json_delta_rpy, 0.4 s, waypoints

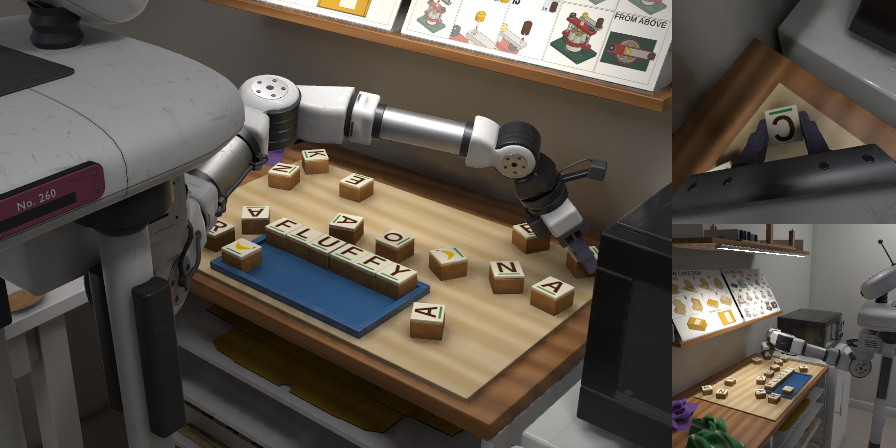R 870 -282 885, 42 -37 -83, -67 -74 0, 42. Base. Camera -408 -843 1624, 69 57 -45, 64 -77 0

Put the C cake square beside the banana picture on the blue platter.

{"arm": {"position": {"x": -0.1, "y": 0.3, "z": 5.6}, "rotation": {"roll": 0.1, "pitch": 0.1, "yaw": -0.4}, "grip": 0.36}, "base": {"forward": 0.1, "left": -0.1, "turn_left": 0.0}}
